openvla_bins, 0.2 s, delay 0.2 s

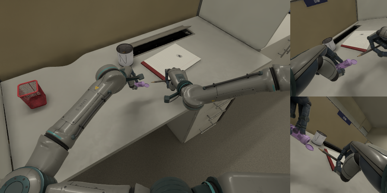R 100 -73 785, -23 13 97, -13 -99 10, 0, tips 17 38 104, 20 53 103, 7 33 73, -8 29 66, -17 31 59. L -45 -56 739, 32 47 82, 14 84 -53, 17, tips 16 -29 122, 24 -62 123, 4 -60 123, -8 -28 64, -17 -31 56. Camera 654, 1 -63 -78

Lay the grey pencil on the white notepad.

140 104 152 122 124 110 0 128 129 128 128 128 128 128 128 128 128 128 128 128 128 128 128 128 128 128 128 128 5 128 128 128 128 128 128 128 128 128 128 128 128 128 128 128
